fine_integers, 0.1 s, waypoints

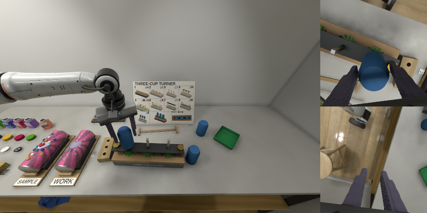R 270 -350 329, 0 0 -100, 96 28 0, 30. L 417 213 182, 0 0 -100, -60 80 0, 69. Base. Head 10 38. Camera 155 14 573, 78 13 -61, 17 -99 0
26955,-35034,32879,-18837,-25115,58,3022,41694,21333,18177,-9965,29764,44,6926,0,0,0,1667,6618

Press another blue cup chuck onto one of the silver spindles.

26958,-35061,32878,-18693,-25203,65,3022,41695,21335,18578,-9857,29805,89,6926,-2,-3,2,1641,6624
